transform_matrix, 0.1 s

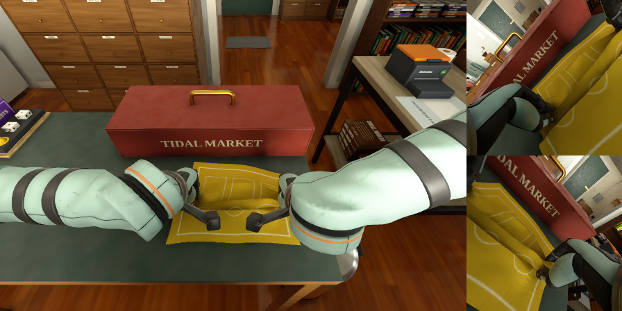R 477 -98 11, 1 0 -100, 100 -9 1, 0, tips 12 37 102, 14 48 103, 4 48 103. L 489 86 12, 2 -1 -100, -100 4 -2, 0, tips 13 -36 103, 18 -45 105, 4 -44 104. Base. Head 0 28. Camera 265 1 402, 67 0 -75, 0 -100 0
right matrix: 0.093 0.996 0.006 0.477 0.996 -0.093 0.002 -0.098 0.003 0.006 -1.000 0.011; gripper: 0.000; thumb: 0.012 0.037 0.102; index: 0.014 0.048 0.103; middle: 0.004 0.048 0.103
left matrix: -0.044 -0.999 0.017 0.489 -0.999 0.044 -0.007 0.086 0.006 -0.018 -1.000 0.012; gripper: 0.000; thumb: 0.013 -0.036 0.103; index: 0.018 -0.045 0.105; middle: 0.004 -0.044 0.104
base: 0.000 0.000 0.000
head: 0.002 0.488

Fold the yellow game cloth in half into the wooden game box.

right matrix: 0.095 0.995 0.003 0.478 0.995 -0.095 0.001 -0.099 0.001 0.003 -1.000 0.008; thumb: 0.017 0.060 0.089; index: 0.017 0.031 0.096; middle: 0.003 0.042 0.100
left matrix: -0.044 -0.999 0.017 0.490 -0.999 0.044 -0.006 0.086 0.005 -0.017 -1.000 0.011; thumb: 0.017 -0.063 0.087; index: 0.016 -0.026 0.095; middle: 0.004 -0.036 0.099
